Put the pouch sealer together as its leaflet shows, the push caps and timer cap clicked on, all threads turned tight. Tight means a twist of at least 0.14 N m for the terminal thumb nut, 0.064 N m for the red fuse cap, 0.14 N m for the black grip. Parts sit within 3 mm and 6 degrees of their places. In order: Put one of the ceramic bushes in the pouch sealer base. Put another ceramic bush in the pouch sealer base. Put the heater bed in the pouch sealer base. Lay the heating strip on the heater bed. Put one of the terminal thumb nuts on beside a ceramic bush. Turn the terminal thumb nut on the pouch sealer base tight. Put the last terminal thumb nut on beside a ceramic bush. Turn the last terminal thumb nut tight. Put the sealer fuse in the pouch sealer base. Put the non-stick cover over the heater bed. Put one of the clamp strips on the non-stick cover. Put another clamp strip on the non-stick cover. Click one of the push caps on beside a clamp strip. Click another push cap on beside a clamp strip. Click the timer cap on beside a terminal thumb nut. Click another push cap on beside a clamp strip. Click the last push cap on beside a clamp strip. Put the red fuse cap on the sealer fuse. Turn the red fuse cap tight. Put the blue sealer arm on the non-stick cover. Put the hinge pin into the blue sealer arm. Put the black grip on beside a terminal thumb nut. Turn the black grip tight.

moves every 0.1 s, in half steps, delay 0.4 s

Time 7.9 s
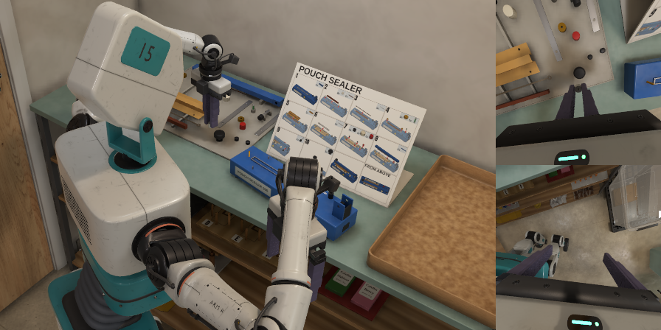C539 R524744465500600500550500414128e511712400 L477788656500600500571500429017e410696633

L564472427e551502487
L561478432e550502485
L543496450e539502486
L522516473
L509524490
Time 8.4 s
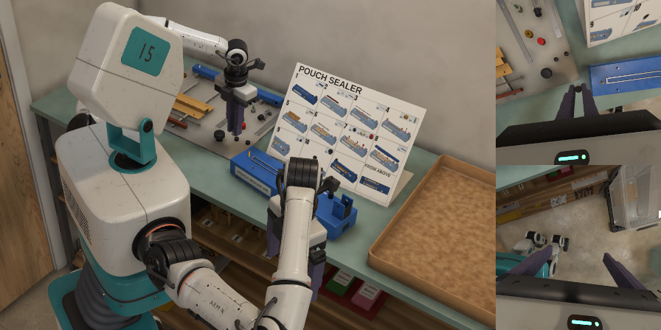C539 R524744466500600500550500414128e511712400 L495779635499600500571501430017e424692629

L502520499
L500512500
L500510500
L500508500
hold
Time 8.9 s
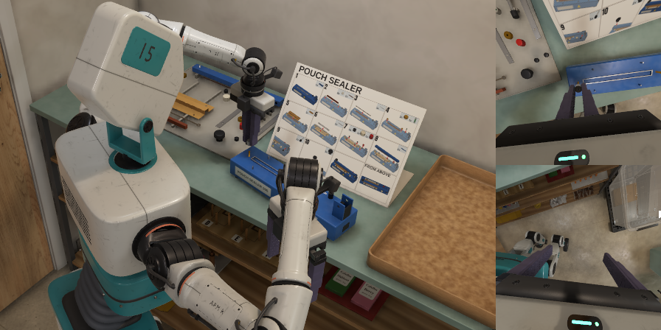C539 R524745466500600500550500414128e511712400 L505780623499600500572500430017e433693626

hold
hold
L498508501
L497516503
L498520501
